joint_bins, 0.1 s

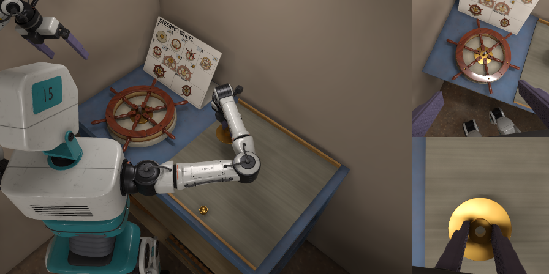R joints 92 86 -85 103 -98 93 66, 413 -515 135, 12 -13 -98, -76 -65 0, 37. L joints 142 19 -84 67 -55 105 -130, 417 51 529, 27 -25 -93, -23 -95 19, 128. Torso joints 364. Base. Camera -511 -426 1311, 60 1 -80, 2 -100 0

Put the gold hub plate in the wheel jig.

135 115 120 131 129 127 137 1 128 127 128 127 128 129 128 255 127 128 128 128
